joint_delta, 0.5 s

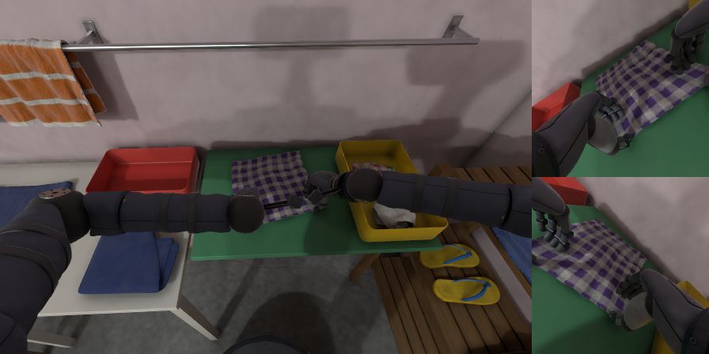R joints 68 49 -96 108 37 -45 61, 523 -135 835, -1 9 -100, 93 36 2, 33, tips 15 22 124, 21 71 126, 4 70 125, -12 72 122, -27 74 109. L joints 61 25 -93 111 22 -88 103, 476 27 835, 3 -8 -100, -98 -19 -2, 34, tips 15 -22 124, 21 -71 125, 4 -71 125, -13 -72 121, -28 -74 110. Torso joints 710. Base. Head 0 50. Camera 126 0 1417, 64 0 -77, 0 -100 0

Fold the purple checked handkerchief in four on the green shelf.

R487501507501474506517473t501519496i500488498m500494499r500491500l500491500 L497496493497477494509474t501483496i500510498m500507499r500508500l500508500 B500500500 E501500
